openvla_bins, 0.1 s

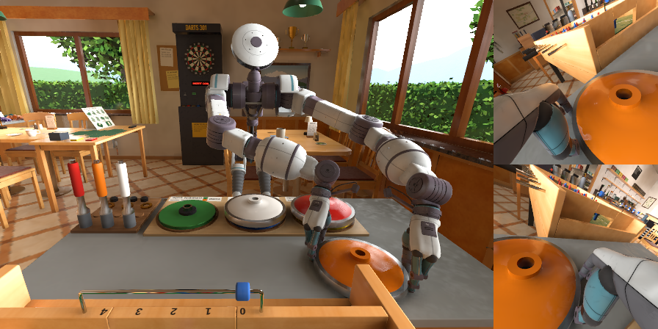R 233 275 762, 9 97 21, -66 21 -72, 33, tips 5 25 151, 20 101 154, 9 54 79. L 448 307 661, -13 93 33, 29 -29 91, 30, tips 11 -28 152, 20 -102 155, 9 -55 80. Base. Camera 505, 1 -96 -29

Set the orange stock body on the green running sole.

127 123 127 128 128 128 38 128 128 128 128 128 128 128 128 128 127 123 126 128 128 128 32 128 128 128 128 128 128 128 128 128 128 128 128
